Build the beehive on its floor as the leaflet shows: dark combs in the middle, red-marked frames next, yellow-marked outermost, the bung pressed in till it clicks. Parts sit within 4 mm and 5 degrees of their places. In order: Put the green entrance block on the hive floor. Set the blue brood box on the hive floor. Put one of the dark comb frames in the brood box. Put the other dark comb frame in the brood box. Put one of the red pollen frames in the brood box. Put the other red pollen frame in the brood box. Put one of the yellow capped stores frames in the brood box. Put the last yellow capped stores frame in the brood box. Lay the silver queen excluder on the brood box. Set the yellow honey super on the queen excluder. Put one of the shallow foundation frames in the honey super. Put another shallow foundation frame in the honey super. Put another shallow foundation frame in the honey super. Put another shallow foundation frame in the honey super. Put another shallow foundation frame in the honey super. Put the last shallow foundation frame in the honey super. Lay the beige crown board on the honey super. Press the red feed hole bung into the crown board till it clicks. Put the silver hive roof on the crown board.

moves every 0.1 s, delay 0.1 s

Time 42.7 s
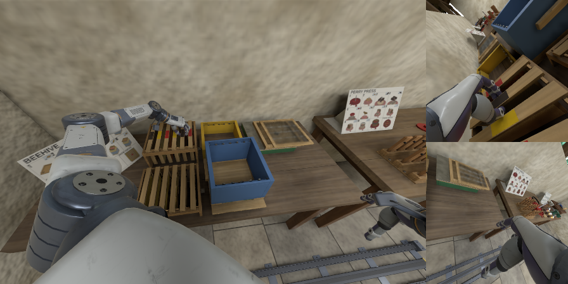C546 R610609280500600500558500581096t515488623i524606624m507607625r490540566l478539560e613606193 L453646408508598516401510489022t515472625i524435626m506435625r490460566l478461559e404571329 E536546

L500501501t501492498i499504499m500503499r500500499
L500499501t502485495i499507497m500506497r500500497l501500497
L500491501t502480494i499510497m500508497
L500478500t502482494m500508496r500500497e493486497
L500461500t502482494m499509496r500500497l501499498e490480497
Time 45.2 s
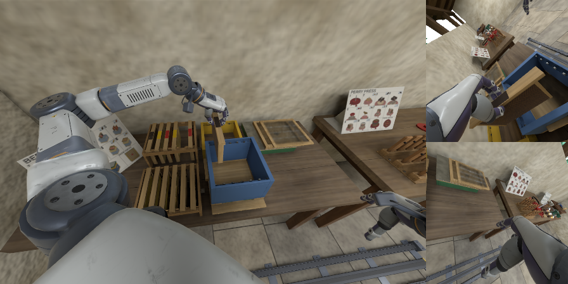C546 R610609280500600500558500581096t515488623i524606624m507607625r490540566l478539560e613606193 L505590362508598516401510488019t514470624i523437626m506436625r490458556l478458551e400556328 E536546

L539500466
L530503474
L520507483
L509513492
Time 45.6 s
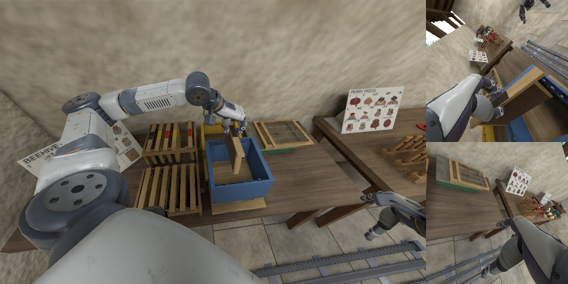C546 R610609280500600500558500581096t515488623i524606624m507607625r490540566l478539560e613606193 L520591350508598516401510488019t514470624i523437626m506436625r490458556l478458550e410559335 E536546

L502517497
L499519500
L499519500
L500519500
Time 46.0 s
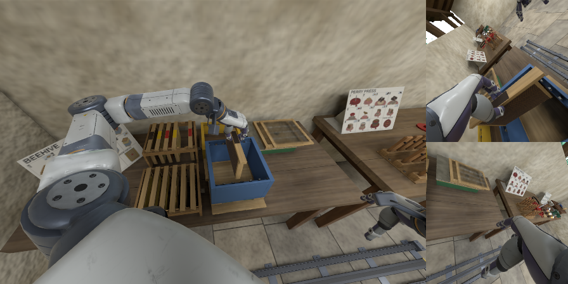C546 R611609280500600500558500581096t515488623i524606624m507607625r490540566l478539560e614606193 L521598349508598516401510488019t514470624i523437626m506436625r490458556l478458550e412562336 E536546

L500516500
L500509500
hold
hold
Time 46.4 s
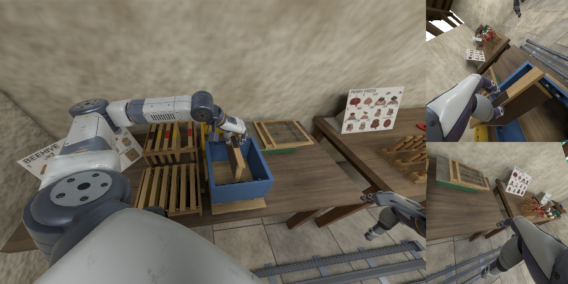C546 R610609280500600500558500581096t515488623i524606624m507607625r490540566l478539560e613606193 L521604349508598516401510488019t514470624i523437626m506436625r490458556l478458550e411564335 E536546

hold
hold
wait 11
L500510499
L500521499
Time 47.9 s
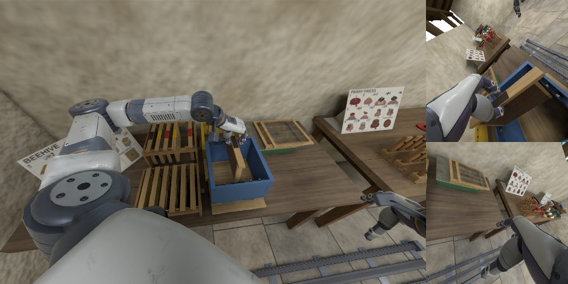C546 R610609280500600500558500581096t515488623i524606624m507607625r490540566l478539560e613606193 L521604349508598516401510488019t514470624i523437626m506436625r490458556l478458550e411564335 E536546

L500535499
L500544499499500500500
L500546499e503511499
L500540499
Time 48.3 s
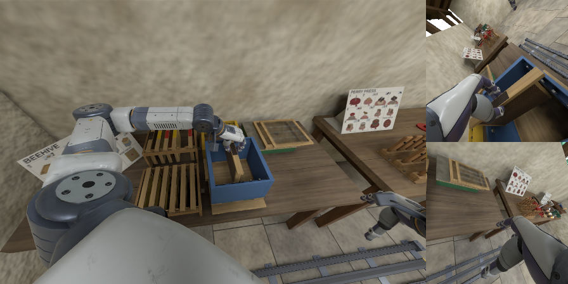C546 R610609280500600500558500581096t515488623i524606624m507607625r490540566l478539560e613606193 L521614348508598516401510488019t514470624i523437626m506436625r490458556l478458550e411568335 E536546

L500529499
L500521499
L500515500
L500513500
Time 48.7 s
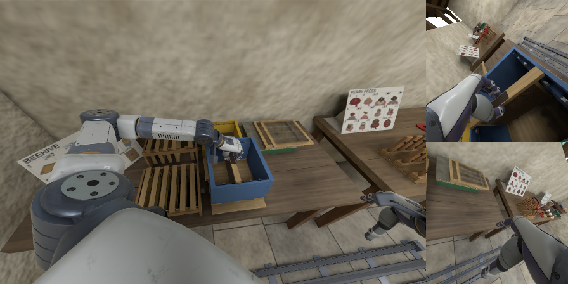C546 R610609280500600500558500581096t515488623i524606624m507607625r490540566l478539560e613606193 L521630348508599515401510488019t514470624i523437626m506436625r490458556l478458550e412572334 E536546

L500508500
hold
hold
hold
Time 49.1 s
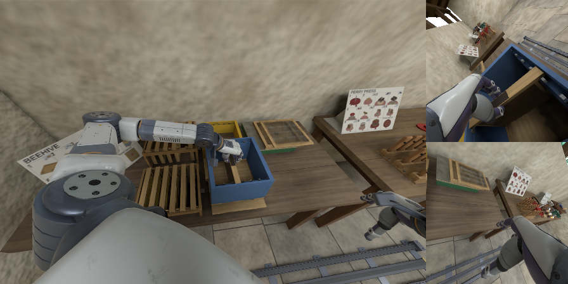C546 R610609280500600500558500581096t515488623i524606624m507607625r490540566l478539560e613606193 L521634348508599515401510488019t514471624i523437626m506437625r490458556l478458550e413573334 E536546

L500500500
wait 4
L500500500
hold
hold
hold
Lt501488497i499507498m500505498
L500501500t500497500i500502500m500501500
Lt500501500i500498500m500498500
Lt500503500i500496500m500496500
hold
hold
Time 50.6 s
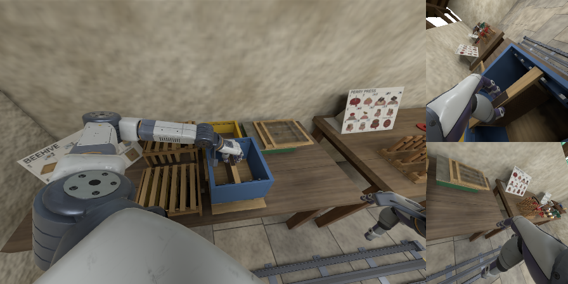C546 R610609280500600500558500581096t515488623i524606624m507607625r490540566l478539560e613606193 L521634348508599515401510488023t514473625i523434626m506434625r490458556l478458550e413573334 E536546

Li500499500r500500503l500501503
Lt501500500r500501504
Lr500502507l501502506
Ll500501503
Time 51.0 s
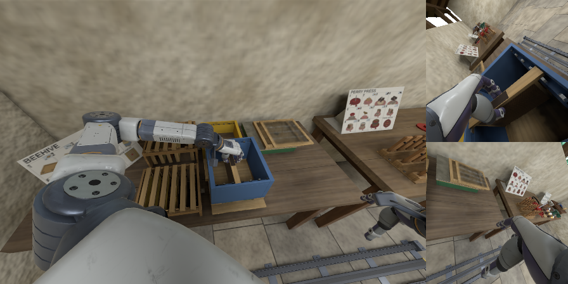C546 R610609280500600500558500581096t515488623i524606624m507607625r490540566l478539560e613606193 L521634348508599515401510488027t514474624i523432626m506432625r490458559l478459553e413573334 E536546

L500495500r500500504l501502503
L500485500r500500502l501501503
L499475501r500500502
L493470504r500500502
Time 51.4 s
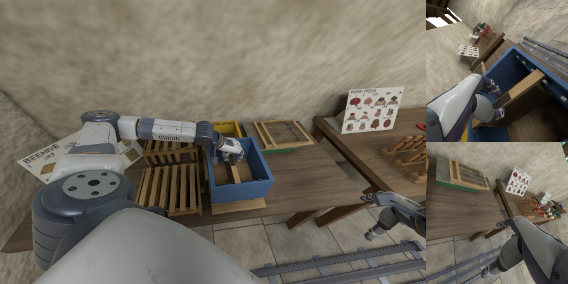C546 R610609280500600500558500581096t515488623i524606624m507607625r490540566l478539560e613606193 L521630348508599515401510488027t515474624i523432626m506432625r490460564l479461558e412572334 E536546

L483472508l500500501
L467483515
L455494521
L448500525
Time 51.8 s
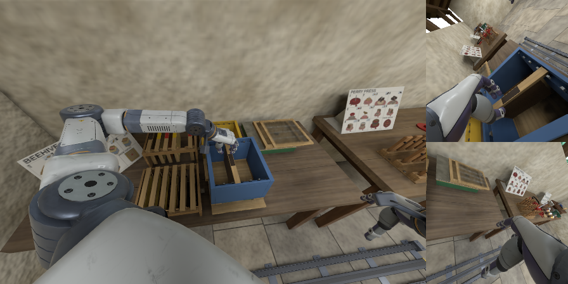C546 R610609280500600500558500581096t515488623i524606624m507607625r490540566l478539560e613606193 L514621351508599515401510488027t515474624i523432626m506432625r490459566l479461559e405565331 E536546

L447501526
L447501525501500500500
L448502525
L447503526
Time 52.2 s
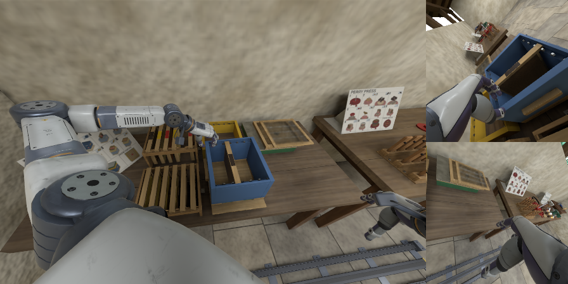C546 R610609280500600500558500581096t515488623i524606624m507607625r490540566l478539560e613606193 L490621363508598516401510488027t515474625i523432626m506432625r490459566l479461559e393556320 E536546

L447504525500501500500
L447505525
L448507525
L448509525
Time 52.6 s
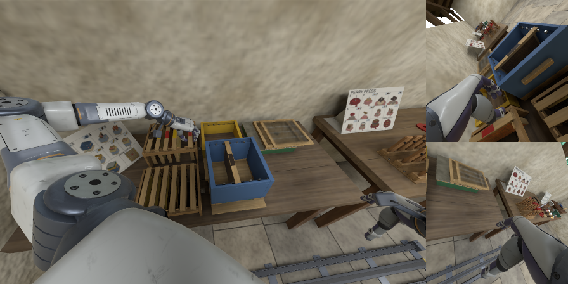C546 R611609280500600500558500581096t515488623i524606624m507607625r490540566l478539560e613606193 L468623374508598516401510489027t515474625i523432626m506432625r490459566l479461559e386550313 E536546

L448510525
L447511525
L448511525
L449510524
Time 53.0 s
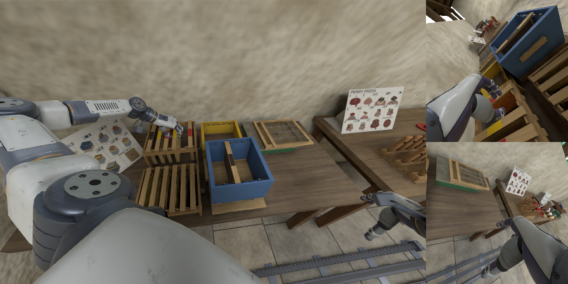C546 R610609280500600500558500581096t515488623i524606624m507607625r490540566l478539560e613606193 L449626383509598516401510489027t515474625i523432626m506432625r490459566l479461559e385548310 E536546

L448510524500500501500
L448511525
L449512524
L450513524
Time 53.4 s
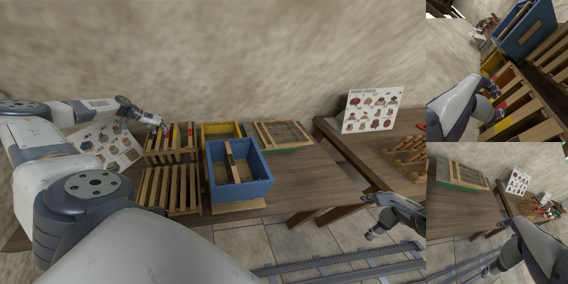C546 R610609280500600500558500581096t515488623i524606624m507607625r490540566l478539560e613606193 L427630393508598516401510489027t515474625i523432626m506432625r490459566l479461559e387552314 E536546

L454516522
L467525516
L481530509
L493527504
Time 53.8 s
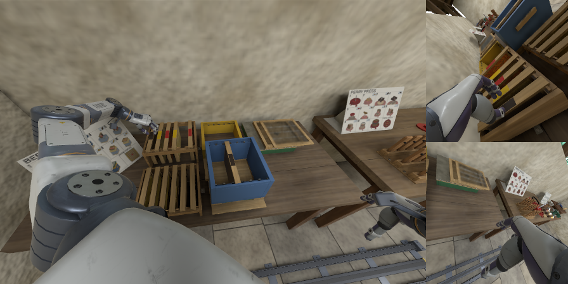C546 R611609280500600500558500581096t515488623i524606624m507607625r490540566l478539560e613606193 L408639402509598516401511489027t515474625i523432626m506432625r490459566l479461559e395561323 E536546

L498519501
L500509500
hold
Lt501503500
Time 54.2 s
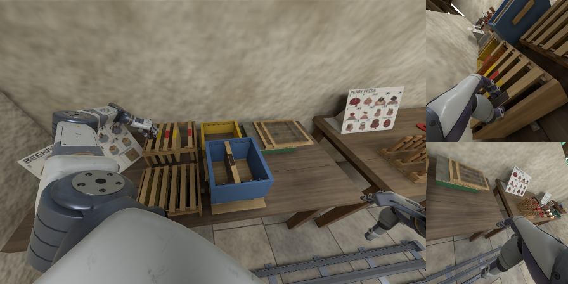C546 R610609280500600500558500581096t515488623i524606624m507607625r490540566l478539560e613606193 L407645403508598516401510489025t514472624i523432626m506432625r490459566l479461559e399567326 E536546

Lt501504501
Lm501500501
Lt501505501
hold
Lt501506501m500499500
Lm500498500
Lt501507501
hold
Lt502507501
Lt502508501m500497500
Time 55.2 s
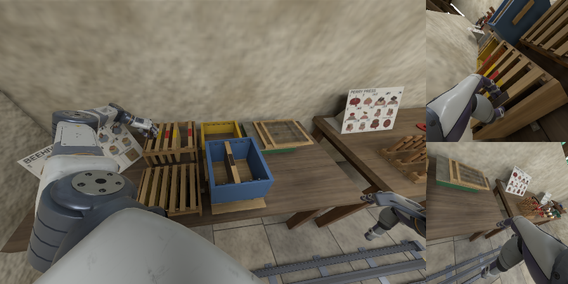C546 R610609280500600500558500581096t515488623i524606624m507607625r490540566l478539560e613606193 L407645403508598516401510489025t515472624i523432626m507433625r490459566l479461559e399567326 E536546

hold
Lt502508502
Lt502509502m500497501
hold
Lt502508501i500502499
L498504500t501503501i500506500m500503501
Lt500502500
L499505500t500502500i500505500m500504500
Lt500502500i500500499m500506499
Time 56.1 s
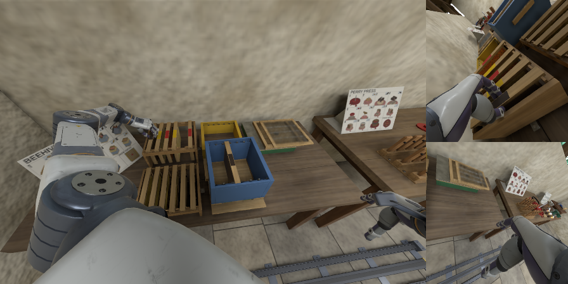C546 R610609280500600500558500581096t515488623i524606624m507607625r490540566l478539560e613606193 L407645403508598516401510489022t515472624i524436626m506434626r490459566l479461559e400567326 E536546

L499504500t500501500i500503499m500501499e500504499
Lt501493499i499506499m500503499r500500499l500500499e499505498
L499497500t502487497i499510498m499506498r500500497l501500497
L499486500t502483496i498512497m499509497
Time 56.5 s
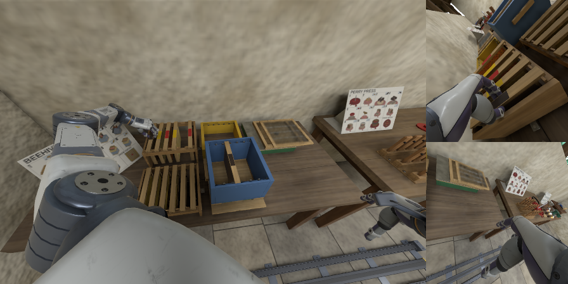C546 R610609280500600500558500581096t515488623i524606624m507607625r490540566l478539560e613606193 L407645403508598516401510489020t515471623i524436626m507436625r490459566l478461559e399568326 E536546

L499470500t502483495r500500497l501499497
L500454500t502481495m500508497r500500497l501499497
L501444499
L501442499r500500497l500500498
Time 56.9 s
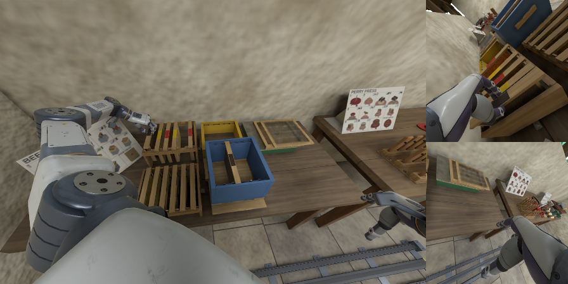C546 R611608280500600500558500581096t515488623i524606624m507607625r490540566l478539560e614606192 L407638402508598516401509489019t515471624i523438626m506437625r490459562l479461556e395561322 E536546

L500443500
L500443501t502482494i499511496r500499497l500500498
L507449498
L517455493
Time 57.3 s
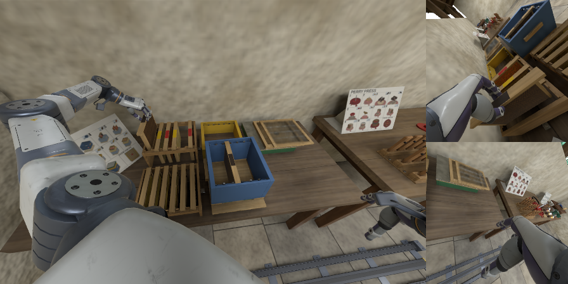C546 R610608280500600500558500581096t515488623i524606624m507607625r490540566l478539560e614606193 L407611402508598516401509489019t515471624i523438626m506437625r490459559l479460553e390553317 E536546

L531467487r500499498l500499499
L543480482
L550490479
L551494478
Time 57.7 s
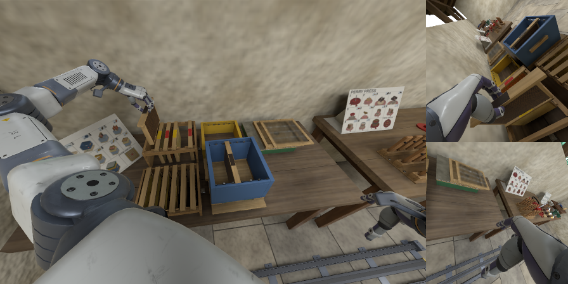C546 R610608280500600500558500581096t515488623i524606624m507607625r490540566l478539560e614606193 L419597398507598516401509489019t515471624i524438626m506437625r490458557l478460551e385547311 E536546

L552495478r500499499l500499500
L552494478
L553494478
L552494478
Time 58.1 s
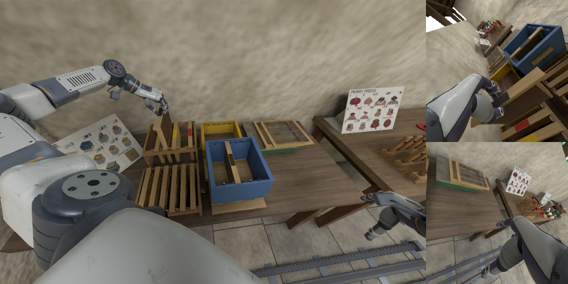C546 R610608280500600500558500581096t515488623i524606624m507607625r490540566l478539560e613606193 L437595390507598516401509489019t515471624i524438626m506437625r490457556l478459551e383544307 E536546

L552494478e503495504
L552494478500499499500e505498508
L552495478
L553495478
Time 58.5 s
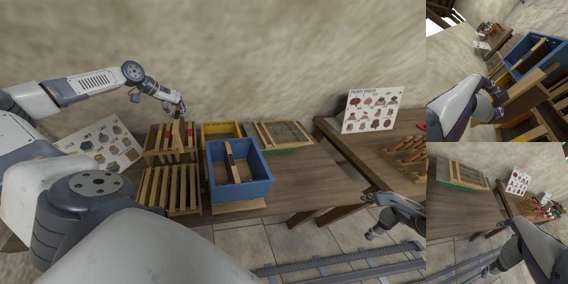C546 R610609280500600500558500581096t515488623i524606624m507607625r490540566l478539560e613606193 L462592380507599516401509488019t515471624i524438626m506437625r490457556l478458551e384543308 E536546

L552497479
L552499478
L551499478
L552499478
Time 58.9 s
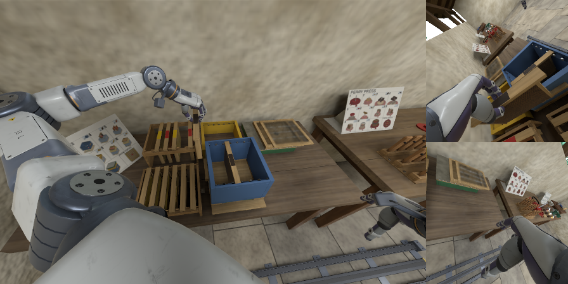C546 R610609280500600500558500581096t515488623i524606624m507607625r490540566l478539560e613606193 L483591371507598516401509488019t515471624i524438626m506437625r490457556l478458551e389550316 E536546

L552499478
L552500478
L552500478
L553500478
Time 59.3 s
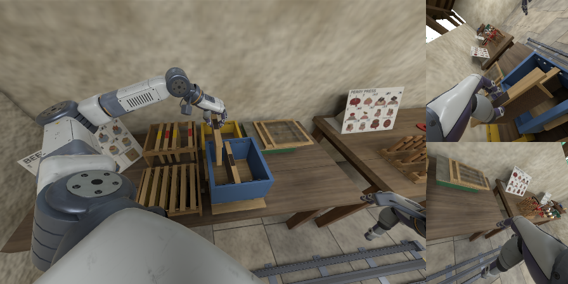C546 R610609280500600500558500581096t515488623i524606624m507607625r490540566l478539560e613606193 L502591363508598516401510488019t515471624i524438626m506437625r490457556l478458551e401563328 E536546

L550499479e546519525
L547499480e547513522
L536502484
L523506490
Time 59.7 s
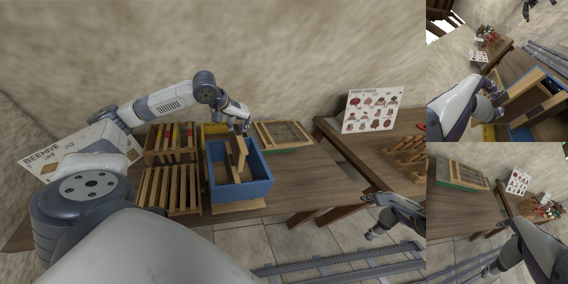C546 R610609280500600500558500581096t515488623i524606624m507607625r490540566l478539560e613606193 L526591353508598516401510488019t515471624i524438626m506437625r490457556l478458551e420571339 E536546

L510506496
L502503498
hold
hold
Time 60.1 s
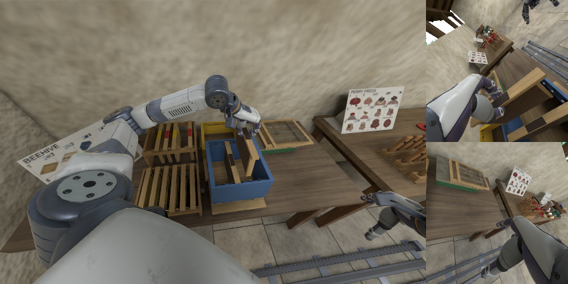C546 R610609280500600500558500581096t515488623i524606624m507607625r490540566l478539560e613606193 L532593350508598516401510488019t515471624i524438626m506437625r490457556l478458551e426574341 E536546

Lt503481494
hold
hold
hold
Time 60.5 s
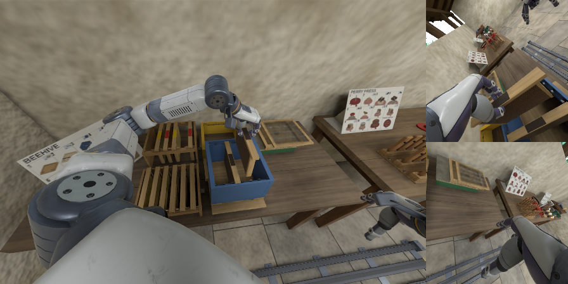C546 R610609280500600500558500581096t515488623i524606624m507607625r490540566l478539560e613606193 L532593350508598516401510488019t515471624i524438626m506437625r490457556l478458551e426574341 E536546

hold
hold
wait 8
L501503500501499502500
L502506500501497504500
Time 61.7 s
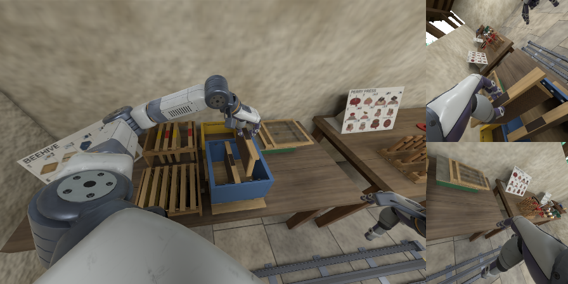C546 R610609280500600500558500581096t515488623i524606624m507607625r490540566l478539560e613606193 L532593350508598516401510488019t515471624i524438626m506437625r490457556l478458551e426574341 E536546

L502511500
L501515500500499502500
L499522499
L499527499
